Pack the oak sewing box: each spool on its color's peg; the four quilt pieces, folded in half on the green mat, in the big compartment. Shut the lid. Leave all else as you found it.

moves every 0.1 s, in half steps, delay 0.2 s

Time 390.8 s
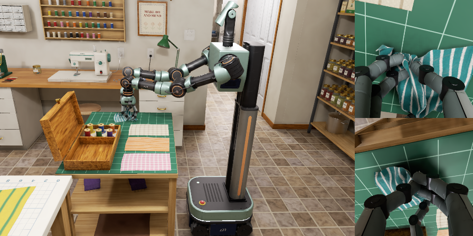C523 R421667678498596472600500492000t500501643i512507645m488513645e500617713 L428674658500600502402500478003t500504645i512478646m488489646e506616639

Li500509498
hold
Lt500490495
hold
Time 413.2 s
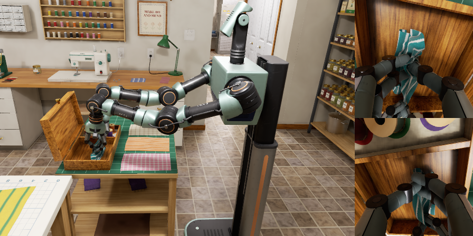C523 R405660562486598487599513492000t500502643i512505645m488513646e490614591 L407662536486598510402487483000t500502644i512487645m488490646e494614517

R494506502 L494504500
R494504500500500504500 L494504500500500504500
R494504500500500506500 L494502500500500506500
R496504500500500506500 L496504500500500506500
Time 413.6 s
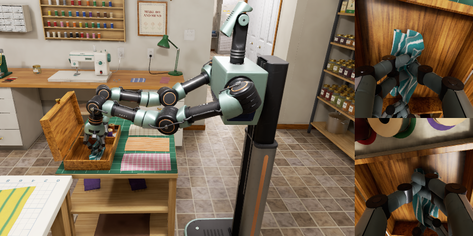C523 R404662562483598487598516492000t500502643i512505645m488513646e490614591 L405663536482598510403484483000t500502644i512487645m488490646e494614517

R496504500500500504500 L496502500
R494504500500500504500 L494504500500500504500
R494504502500500506500 L494504498500500506500
R494504502500500506500 L494504498500500506500
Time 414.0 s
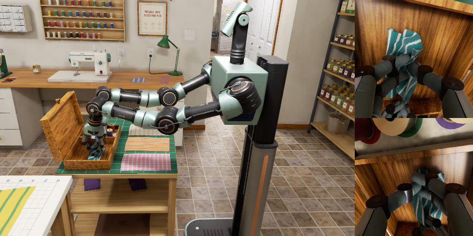C523 R402664562480597487598519492000t500502643i512505645m488513646e490614591 L403664536479597510403481483000t500502644i512487645m488490646e494614517

R494504502500500506500 L494502500500500506500
R494502500500500506500 L494502500500500506500
R494504500500500506500 L494504500500500506500
R494504500500500506500 L496504500500500506500
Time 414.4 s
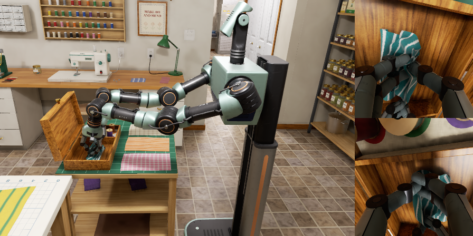C523 R399665562476596487597523492000t500502643i512505645m488513646e490615591 L401665536475596510404477483000t500502644i512487645m488490646e494615517

R494504500500500506500 L494502500500500506500
R496504500 L494502500500500506500
R496502502500500506500 L494502498500500506500
R494502502500500506500 L496504498500500506500
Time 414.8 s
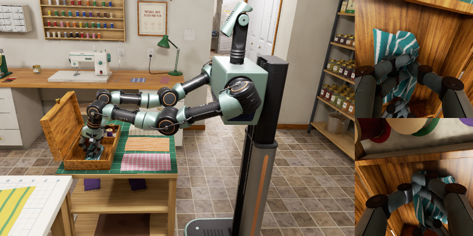C523 R397666561473595487596527492000t500502643i512505645m488513646e490615591 L399667536471595509405473483000t500502644i512487645m488490646e494615517

R494504500500500506500 L496504500
R494502500500500506500 L494504500500500506500
R496504500500500506500 L494502500500500506500
R494504500500500506500 L494502500500500506500
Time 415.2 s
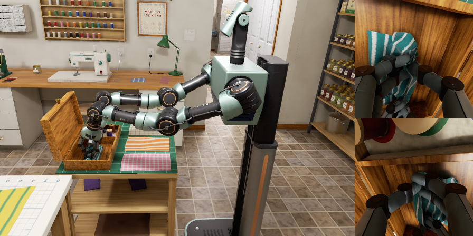C523 R395667561469594486595530492000t500502643i512505645m488513646e490615591 L397668536468594509406470483000t500502644i512487645m488490646e494615516

R494504500500500506500 L494500500500500506500
R494502502 L496502498
R498502502500500504500 L498502498502500504500
L498500500
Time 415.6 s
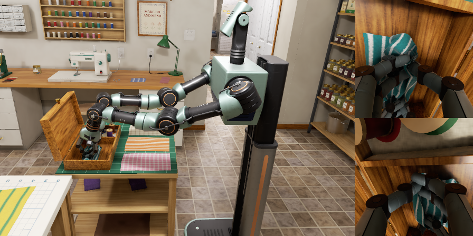C523 R393669561465593486594534492000t500502643i512505645m488513646e490616591 L394669536464593509408466483000t500502644i512487645m488490646e494615516

R504498500 L502498500500500502500
hold
R504498500
hold
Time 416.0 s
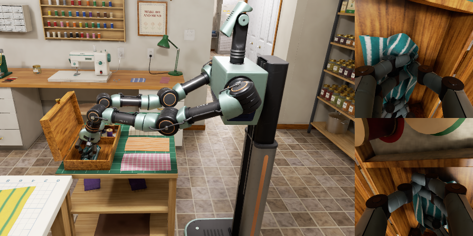C523 R392669561464592486593535491000t500502643i512505645m488513646e491616592 L393669536462592509408464483000t500502644i512487645m488490646e494615516

hold
hold
hold
R504496502 L504498502
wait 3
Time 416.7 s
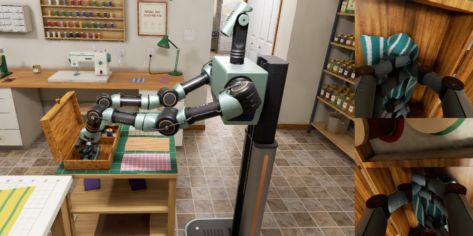C523 R392669561464592486593535491000t500502643i512505645m488513646e490616592 L393669536462592509408464483000t500502644i512487645m488490646e494615516

Rt500506497m500493498 Lt500491495i500503499m500510496
Rt500496500i500502499m500498499 Lt500501498i500499500m500503498
Rt500483502i500511501m500505500 Lt500514501i500495502m500494500
Rt500477503i500516502m500508501 Lt500520501i500492502m500489500
Ri500514502 Lt500519502m500488501
Rt500489501 Lt500510501m500493501
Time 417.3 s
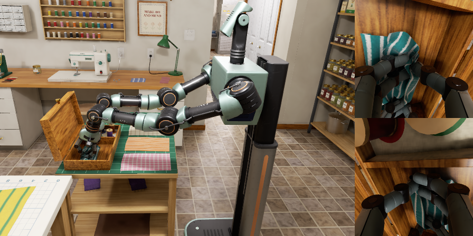C523 R392669561464592486593535491002t500493644i512510645m488514645e490616592 L393669536462592509408464483006t500509644i512484646m488488646e494615516

Rt500496500
hold
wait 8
L506496498
R506492500 L506492498
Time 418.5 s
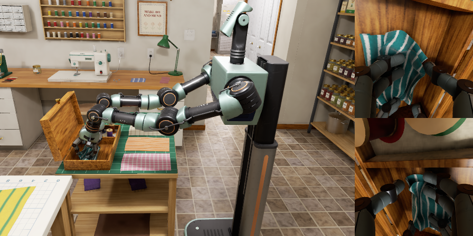C523 R392669561464592486593535491026t500478646i512521647m488520647e490616592 L393669536462592509408464483027t500523646i512479647m488479647e494615516

R506486500 L506486498500500498500
R506476500500500498500 L508478498
R508468498500500496500 L508468498500500496500
R510460499500500494500 L510462499500500494500
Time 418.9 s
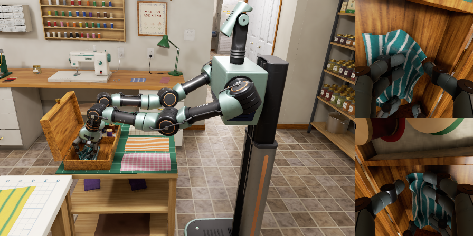C523 R392668561464592486593535491026t500478646i512521647m488520647e491616592 L394668536463592509408465483027t500523646i512479647m488479647e494615516

R512458499500500494500 L512456499500500494500
R514458501502500492500 L514458499500500492500
R518460501503500490500 L516460501501500490500
R520460503503502490500 L520460501501500490500
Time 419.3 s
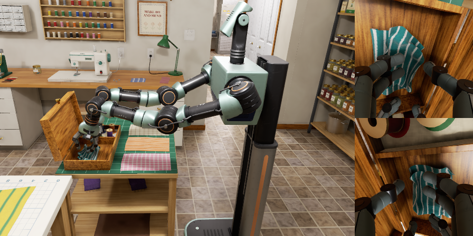C523 R394660561468594486595531492026t500478646i512521647m488521647e490613591 L395660536467594510407469483027t500523646i512479647m488479647e494614516

R522464503503502490500 L524464501501500490500
R526466503503500490500 L526468501499500490500
R530468504503500488500 L528470500499500488500
R534476504503500484500 L532474500499500484500
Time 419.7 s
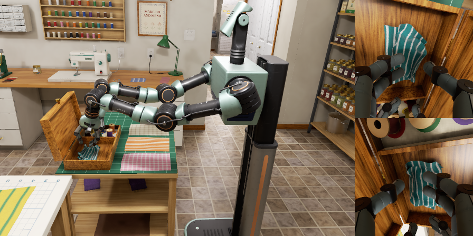C523 R397653562475596489597524491026t500478646i512521647m488521647e488610590 L399653536474596510405476483027t500523646i512479647m488479647e492611516

R534478504503500482500 L536478498497500482500
R536482506503500482500 L538482498497500482500
R538484506503500484500 L538484500497500484500
R538486506503500486500 L536484500499500486500
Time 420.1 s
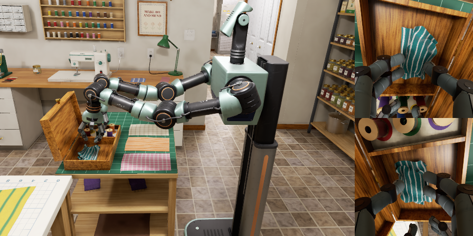C523 R404648562486598491599514492026t500478646i512521647m488521647e488608590 L406648536485599508402486483027t500523646i512479647m488479647e492608517

R532490504503500488500 L532488498499500488500
R522492503503500490500 L522494497499500490500
R514496503 L514496499
hold
